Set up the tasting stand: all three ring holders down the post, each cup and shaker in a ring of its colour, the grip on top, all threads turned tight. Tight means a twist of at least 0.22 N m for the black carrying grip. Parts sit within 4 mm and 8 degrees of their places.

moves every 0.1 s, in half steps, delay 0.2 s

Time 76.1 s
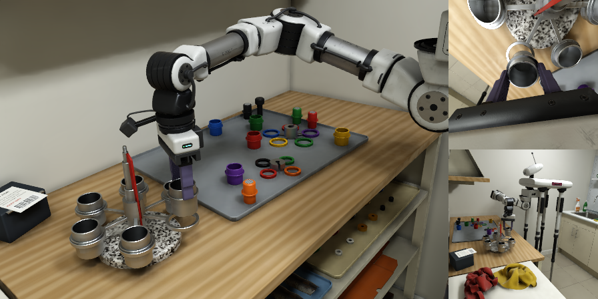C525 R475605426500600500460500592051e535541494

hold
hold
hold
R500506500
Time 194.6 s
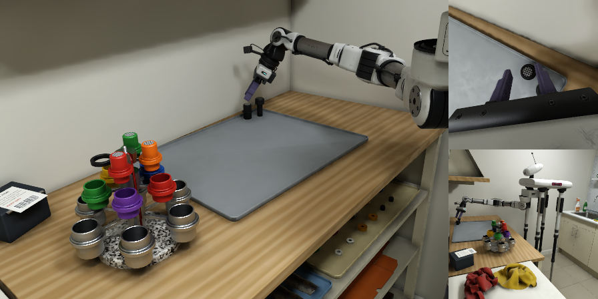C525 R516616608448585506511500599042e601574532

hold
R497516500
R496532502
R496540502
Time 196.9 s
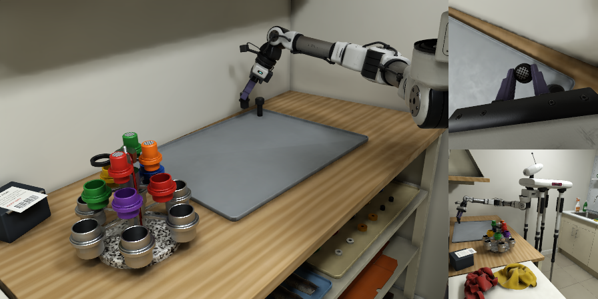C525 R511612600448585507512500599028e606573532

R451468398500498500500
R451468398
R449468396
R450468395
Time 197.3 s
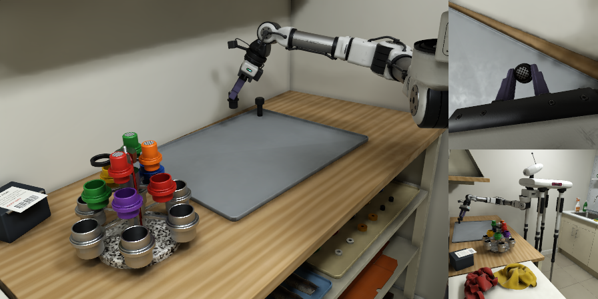C525 R501606578447585506512500599028e611569532

R452470396e482482501
R451468398500500500500
R449468396
R449470396
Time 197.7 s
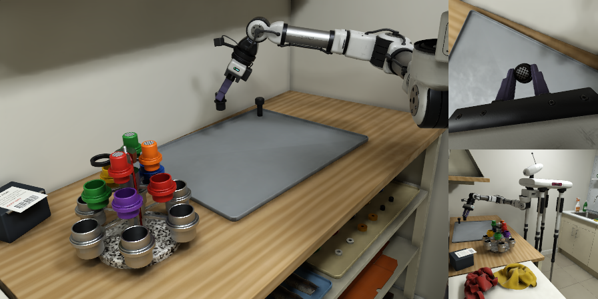C525 R491599556447585506511500599028e609564532

R452470396
R451468398
R451468398
R450468395
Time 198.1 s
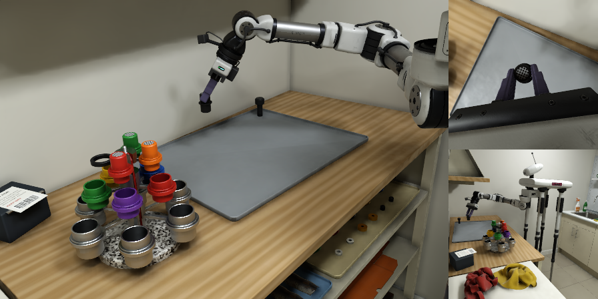C525 R481593535447585506511500599028e601558532

R452468396
R452468396
R451468398
R449470396
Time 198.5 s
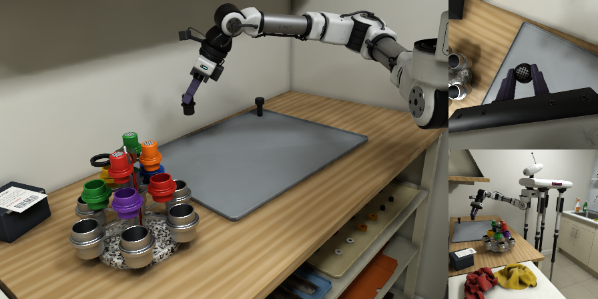C525 R471586513447585506511500599028e589550529

R449470396
R452468396
R452468396
R452470396e420480452
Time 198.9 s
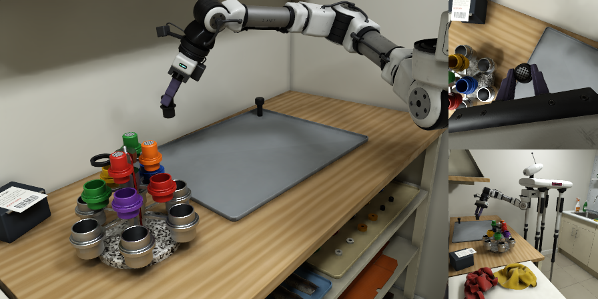C525 R460580491447585506511500599028e573543523

R452470396e421478445
R452468396e422482441
R452468396e417500437
R452472399e420506434
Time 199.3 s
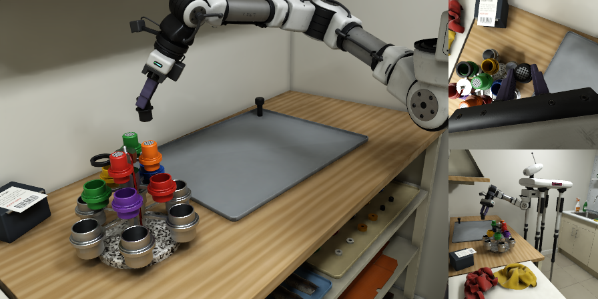C525 R450573469447585506511500599028e557538513

R455480406e431500433
R460486415e444492435
R468498431
R474510446
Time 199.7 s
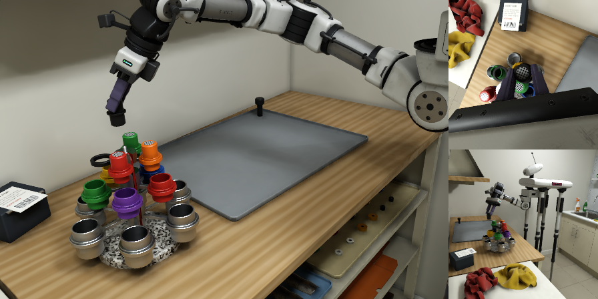C525 R441567448447585506511500599028e541537499

R481520462
R488526473
R494526485
R496524492498500499500
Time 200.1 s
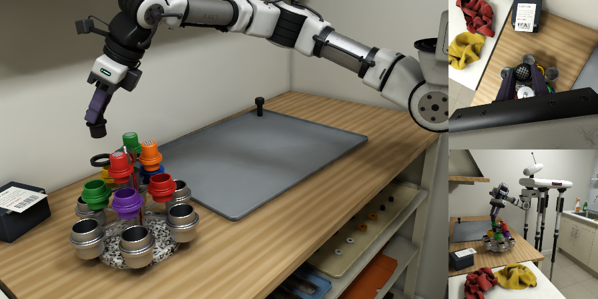C525 R435569436447585506511500599028e534537490

R498518496
R498516499
hold
R500504500
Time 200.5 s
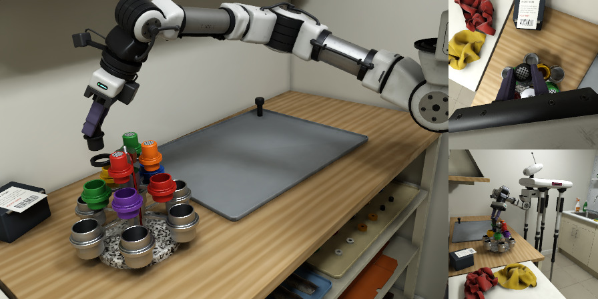C525 R434574434448585506511500599028e532539489

hold
hold
R507504498
R512506494
R512508494
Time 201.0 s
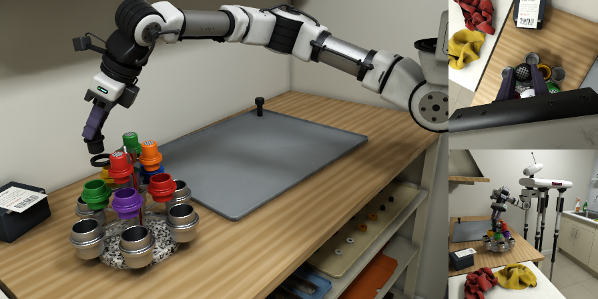C525 R434575434448585506511500599028e532540489

R509506495
R505508497
R503512500
R500514500
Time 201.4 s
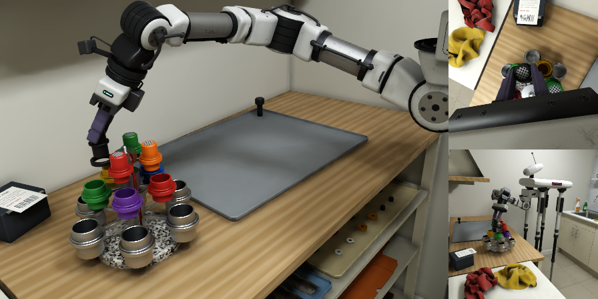C525 R436576432447585506511500599028e533540490

R500514500
R500514500
R500514500
R500510500
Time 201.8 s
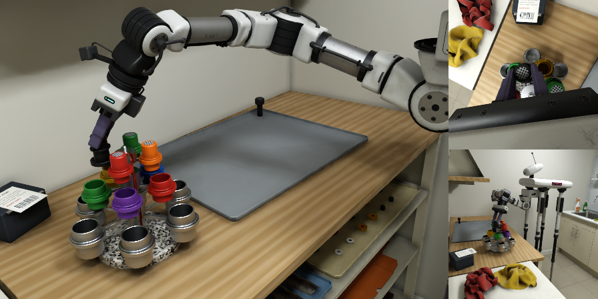C525 R436579432448585506511500599028e532541490

hold
hold
hold
R500510500
R499522502500500500514
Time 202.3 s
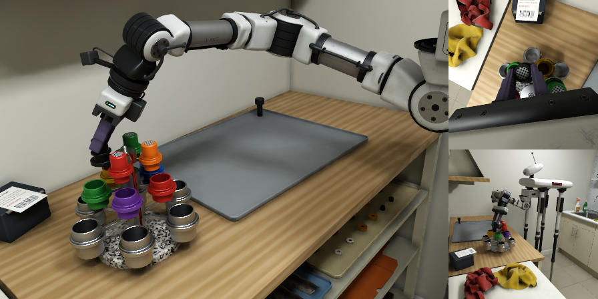C525 R436581432448585506511500599028e532542491

R499520502
R500510500
hold
R500502500
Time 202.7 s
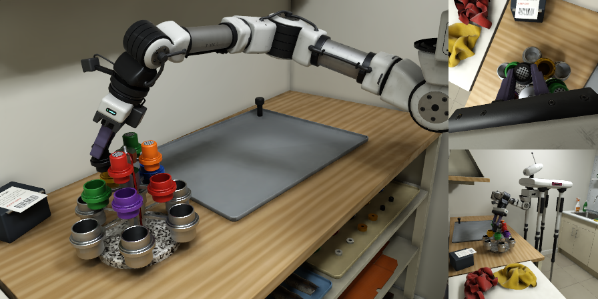C525 R436584433448585506511500599029e532543491

hold
hold
hold
hold
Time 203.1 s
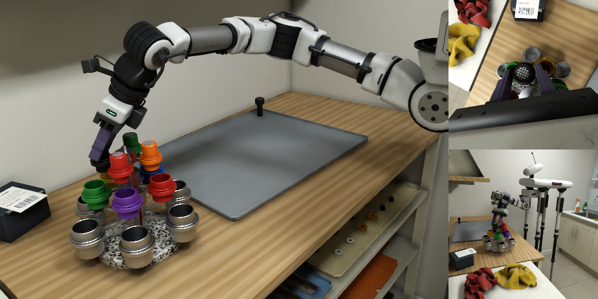C525 R436585433448585506511500599042e532544491

R502474501
R503448502
R509438512
R515446527
R526466554500504500500
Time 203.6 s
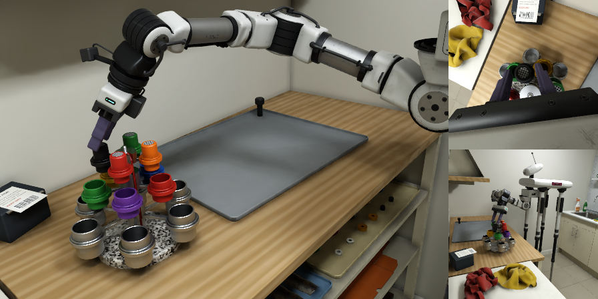C525 R437578433448585506511500599042e533541491

R537484575498508499500
R545504591500512497500
R549518600500512497500
R550526601500512497500
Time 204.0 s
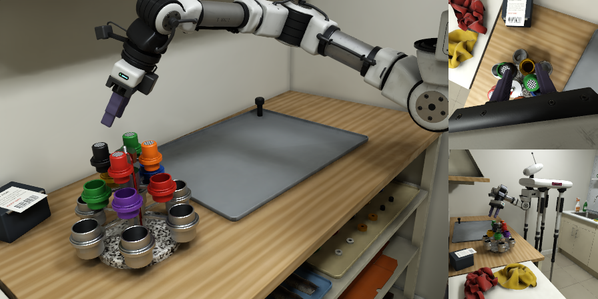C525 R443572445448585507515501599042e539538497

R550528601500514497500
R549530600501514496500
R549530600501514496500
R550530601500514497500
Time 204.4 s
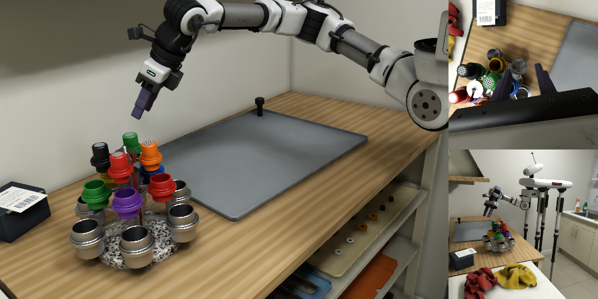C525 R453577466450586512524501597042e553539511

R550528601500512497503
R552528599498512496500
R552528599498514496500
R550530601500514497500
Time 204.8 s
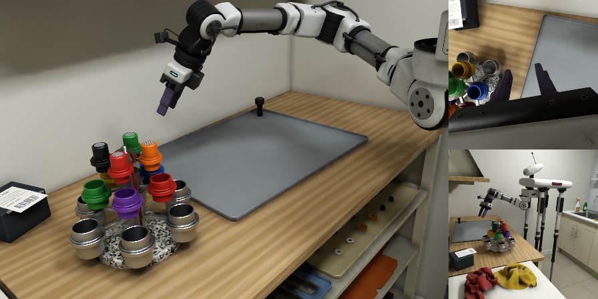C525 R464583487454587516533500594043e568543521

R550530601500514497500
R549528600498514496500e562526521
R550528598498512496503
R552528599500512497500
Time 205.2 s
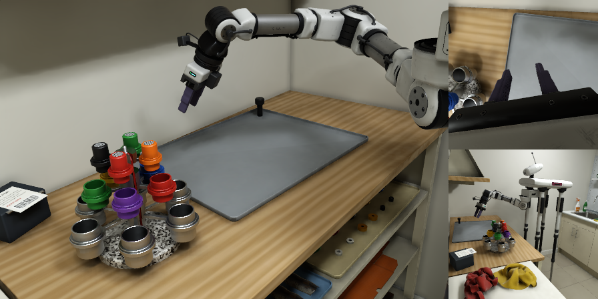C525 R473589506457588519541501591045e582547527

R550528601500514497500
R552528599500514497500
R552530599500514497500
R552530599500514497500
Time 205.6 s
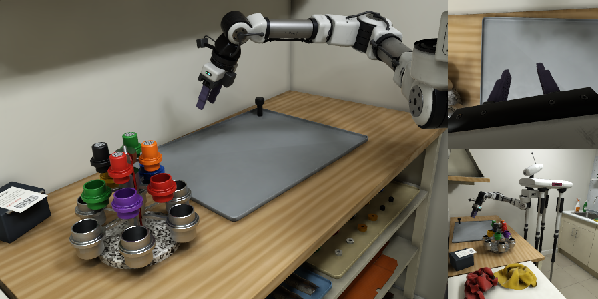C525 R483594527460589522550500587048e595552530

R550528598497514498500
R550528598497514498500
R552528599500512497500
R552528599500512497500
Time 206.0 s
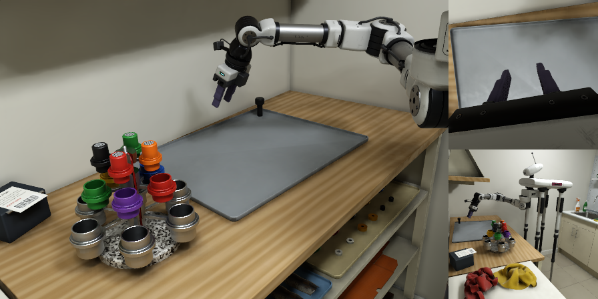C525 R495601550465590525559501581048e605556531

R552528599498514499500
R550526598498514499500
R552526599498514499500
R552522599500512497500
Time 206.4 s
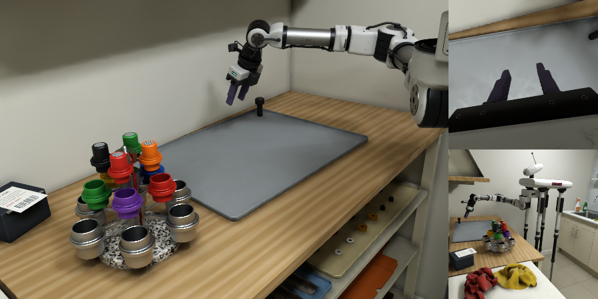C525 R505606568468591527565500576048e611560532

R552520599498512496500
R549516600497514498500
R550516598498514499500
R546514590500512500500
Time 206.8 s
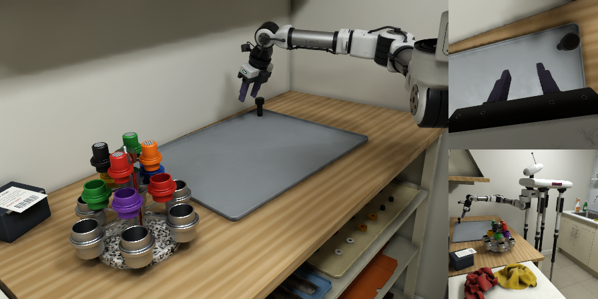C525 R517612592473592528573500568048e612563532

R542510579500510500500
R530506559
R519504540
R508502522
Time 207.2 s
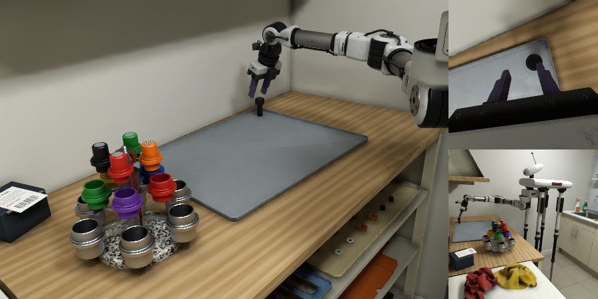C525 R526614610476593529578501562048e607565532

hold
hold
hold
R499514502
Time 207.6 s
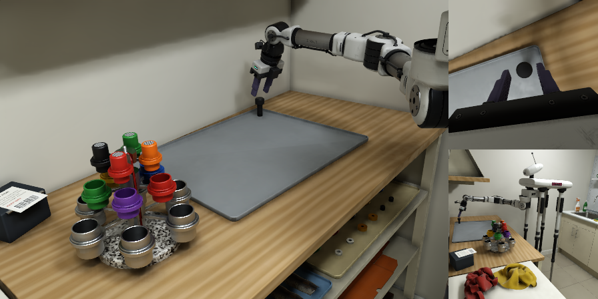C525 R528615614476592530578500562048e605565532

R496530502
R497540500498500499500
R499536502
R500528500
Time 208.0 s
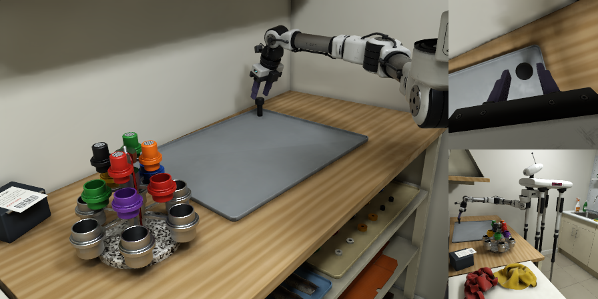C525 R527619614476593529578500562048e605567532

R500524500500500500473
R500516500
R500508500
R500502500
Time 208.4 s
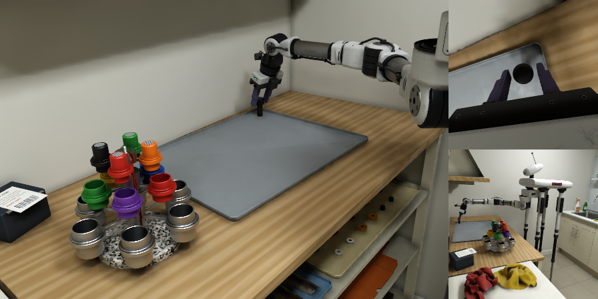C525 R527624614477593529578500562047e604570532

R500502500
hold
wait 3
R498474499
R497446495
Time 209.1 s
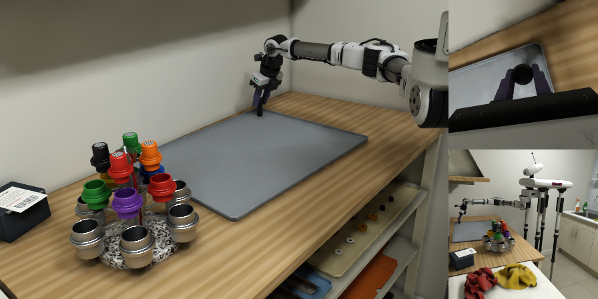C525 R527625614477593529578500562032e604570532

R494422482
R488418467
R478422450
R471436434500500500500
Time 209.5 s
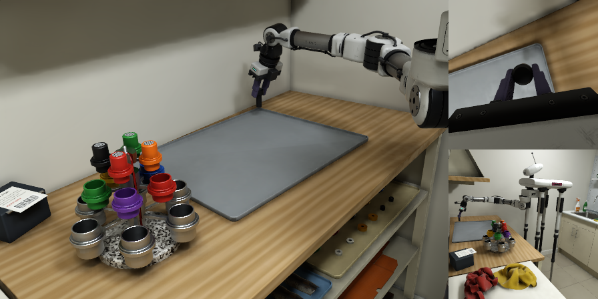C525 R526613612477593529578500562032e605566532

R462450416
R459462404e515478497
R455468399e510484497
R455474399
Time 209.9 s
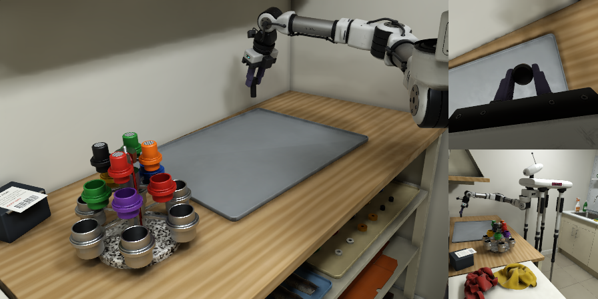C525 R520601597476593530578500562032e609557531

R454476397500500500500
R453476394
R453476394
R454476397
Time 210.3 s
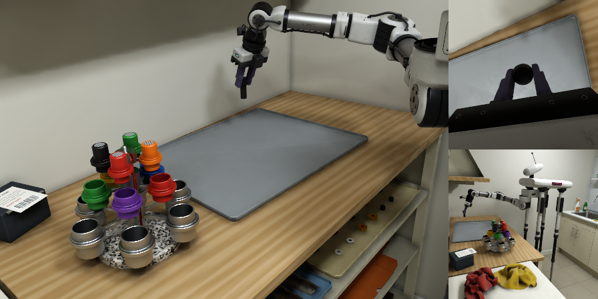C525 R512596578476593530578500562032e610553531

R454476397
R454476397
R455476396
R455476396
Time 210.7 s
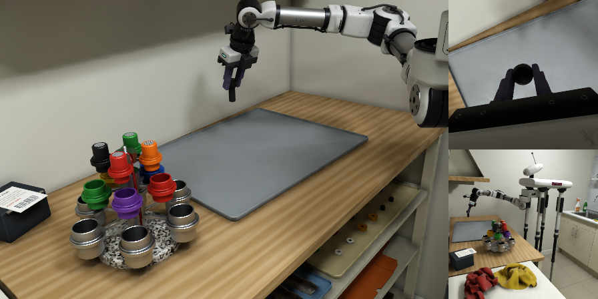C525 R501590554476593530578500562032e605548530

R455476396
R455476396
R455476396
R454476397
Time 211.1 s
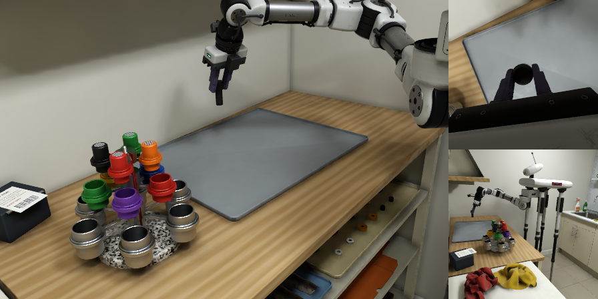C525 R492585532476593529578500562032e596542528

R454476397
R455476396e427480473
R455476396e425482469
R454474397e423480462
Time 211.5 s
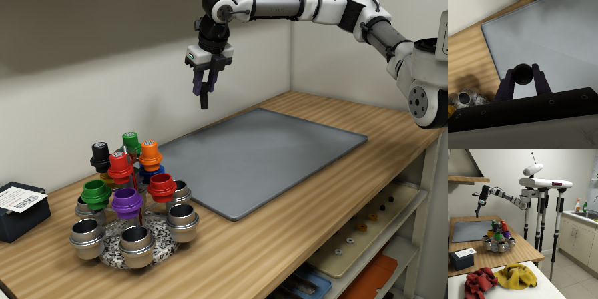C525 R482580510476593529579500562032e583536524

R454476397e424482458
R455476396e415506459
R456476397e413510455
R456478397
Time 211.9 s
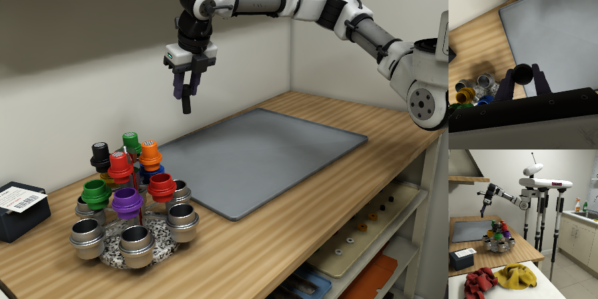C525 R473575488476593529579500562032e567532516

R455476396
R455476396500498500500
R455476396
R457478400
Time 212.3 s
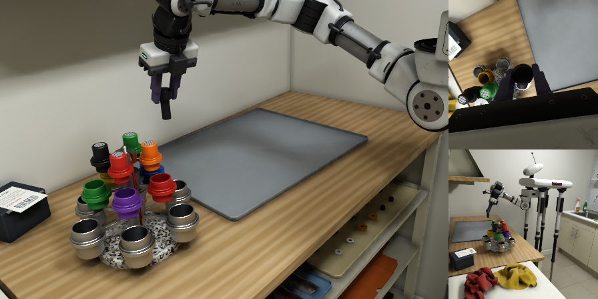C525 R463570466476593529579500562032e550532505

R461478408500500500500
R466482420
R471488434
R475494447
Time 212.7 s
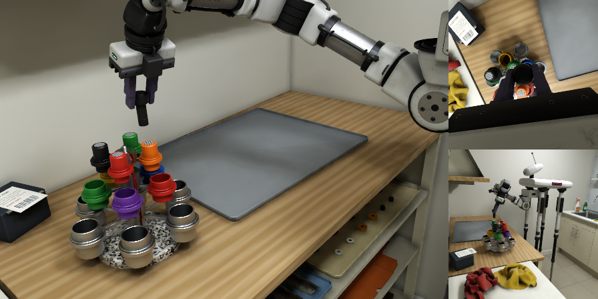C525 R455565446477593529578500562032e537529488

R481500460
R485506468
R489514476
R492516484
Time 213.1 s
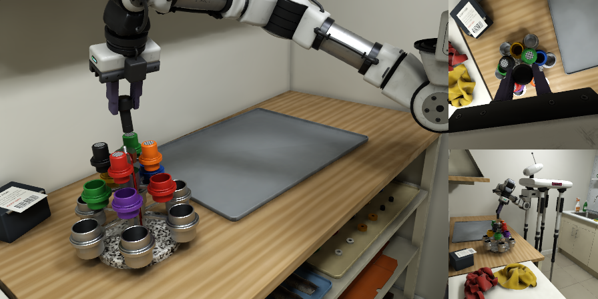C525 R450565435477593529578500562032e531529477

R497516490
R499514494
hold
R500504500
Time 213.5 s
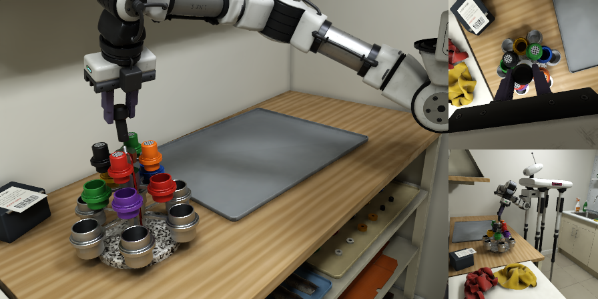C525 R449568432476593529578500562032e529530474

hold
hold
R498504503497500500500
R496508505
R496510505
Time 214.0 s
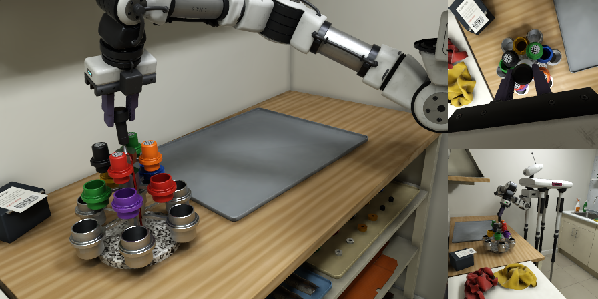C525 R449569432476593529578500562032e528531475

R499510502
R500512500
R500512500
hold
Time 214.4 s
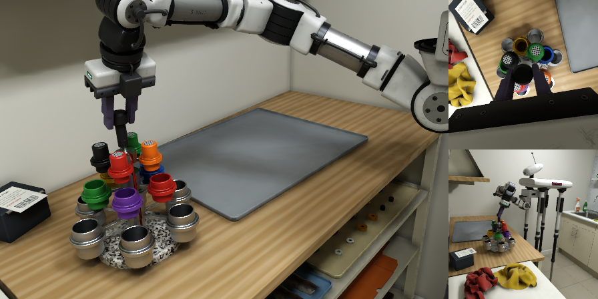C525 R448571433476593528578501562032e528532476

hold
hold
hold
R497500500500500500514
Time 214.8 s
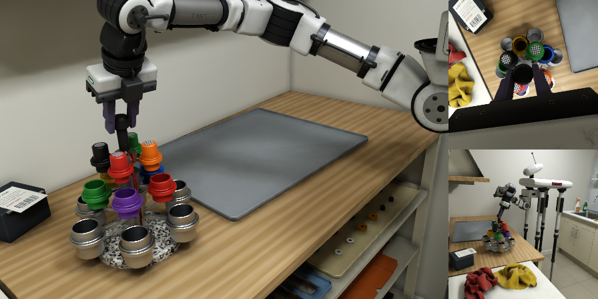C525 R448572433476593528578501562032e528532476

hold
hold
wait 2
R500500500
R501502498497500498500
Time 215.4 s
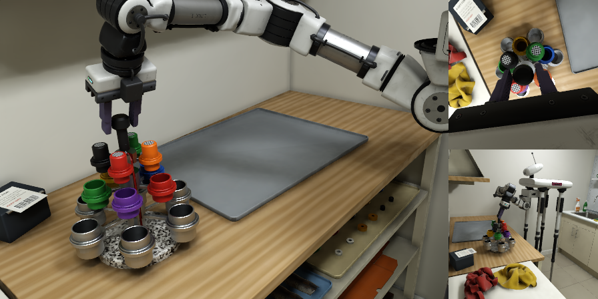C525 R448572433476593528578501562046e528532476

R501508498491500493500
R500514500486500489500
R500518500483500486500
R501518498481500485500
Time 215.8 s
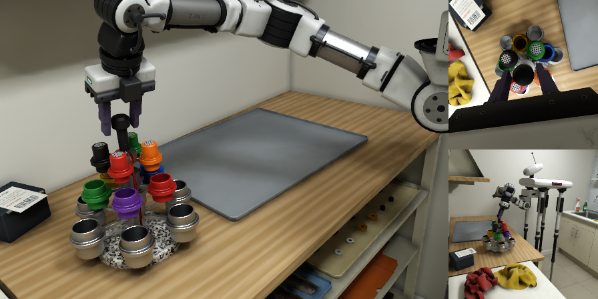C525 R448573433480595524578501562046e528533476

R501518498482500484500
R501516498482498484500
R501516498481498485500
R500514500483500486500
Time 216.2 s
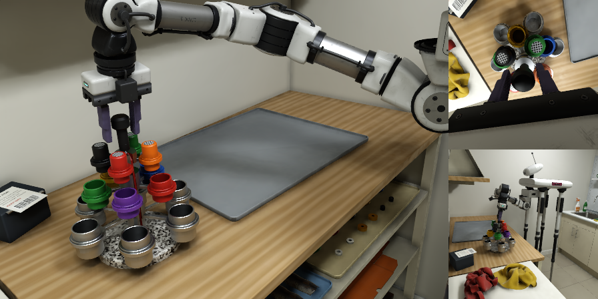C525 R448577432490599512578500562046e526538477

R500512500486500489500
R500508500491478493500
R500504500497436498500
R500502500500404500500
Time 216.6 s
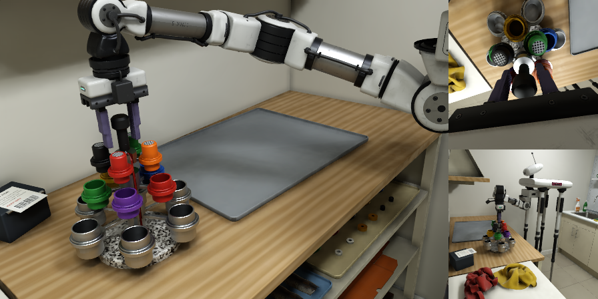C525 R448580432499600501577500564046e524542477

R500500500500394500500
R500500500500392500500
R500500500499392502500e496516502
R500500500499392502500
